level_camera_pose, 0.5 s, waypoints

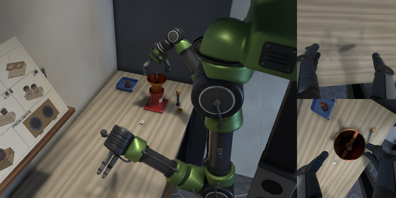R 45 751 1234, -7 97 24, 97 1 24, 93, tips 0 -55 145, 12 55 147, -12 55 147. L -128 827 719, -33 93 18, 46 -1 89, 126, tips 0 75 145, 12 -74 147, -12 -74 147. Base. Camera 976, 0 60 80, 100 -1 0
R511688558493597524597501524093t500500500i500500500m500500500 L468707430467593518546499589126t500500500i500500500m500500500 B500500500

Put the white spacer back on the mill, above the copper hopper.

R500693535472595517590519540049t500524500i500478500m500477500
